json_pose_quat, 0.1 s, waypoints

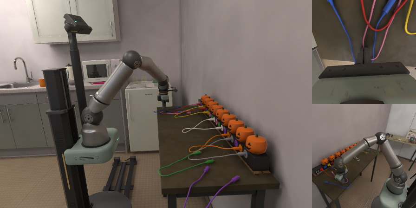R 458 289 12, 0 0 -100, 19 -98 0, 2. Base. Camera 402 -1018 418, 0 97 -26, 100 -1 -5
{"arm": {"position": [0.458, 0.289, 0.012], "rotation": [0.002, -0.995, -0.097, 0.000], "gripper": 0.002}, "base": [0.000, 0.000, 0.000]}

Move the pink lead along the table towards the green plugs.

{"arm": {"position": [0.373, 0.296, 0.037], "gripper": 0.000}, "base": [0.000, 0.000, 0.001]}
